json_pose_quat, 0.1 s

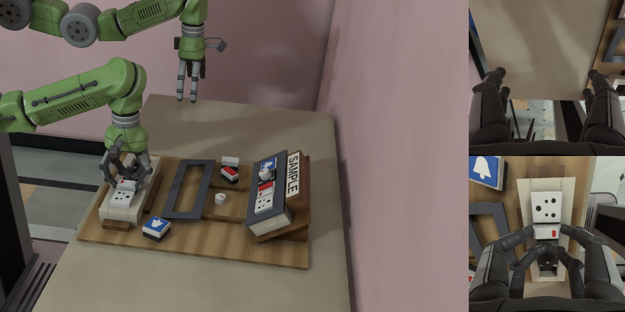R 372 -131 69, 0 -4 -100, -100 0 0, 38, tips 18 -27 146, 18 27 146, -18 4 146, -18 -6 145. L 454 219 150, 0 0 -100, 0 -100 0, 126, tips 18 74 147, 18 -74 147, -18 -74 147, -18 74 147. Base. Camera 677 -1062 805, -6 82 -56, 99 11 6
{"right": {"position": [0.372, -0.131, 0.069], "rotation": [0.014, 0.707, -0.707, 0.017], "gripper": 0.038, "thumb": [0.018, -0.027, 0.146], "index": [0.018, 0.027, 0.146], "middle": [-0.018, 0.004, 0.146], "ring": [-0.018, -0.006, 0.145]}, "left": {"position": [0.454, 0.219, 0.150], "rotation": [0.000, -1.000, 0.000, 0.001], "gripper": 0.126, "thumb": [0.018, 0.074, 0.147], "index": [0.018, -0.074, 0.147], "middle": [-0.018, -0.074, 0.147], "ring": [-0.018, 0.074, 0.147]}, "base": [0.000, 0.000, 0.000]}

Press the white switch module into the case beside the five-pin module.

{"right": {"position": [0.372, -0.131, 0.062], "rotation": [0.014, 0.707, -0.707, 0.016], "gripper": 0.026, "thumb": [0.018, -0.028, 0.146]}, "left": {"rotation": [0.001, -1.000, 0.000, 0.001]}}
